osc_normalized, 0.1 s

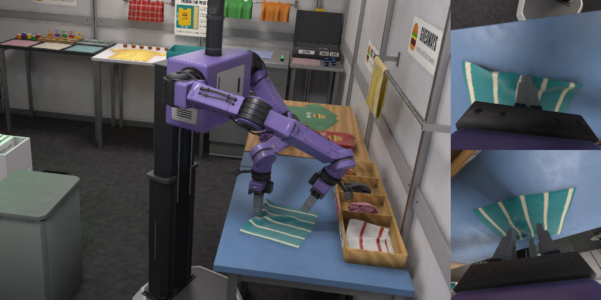R 508 -83 899, -44 -3 -90, 8 -100 0, 44. L 328 -98 832, -1 0 -100, -10 99 0, 0. Base. Camera 1006 -1599 1709, -45 81 -37, 86 50 6

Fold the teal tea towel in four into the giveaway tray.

[0.000, 0.000, 0.000, 0.000, 0.000, 0.000, 0.06, 0.007, 0.000, 0.006, 0.000, 0.000, 0.000, 0.15, 0.000, 0.000, 0.000]
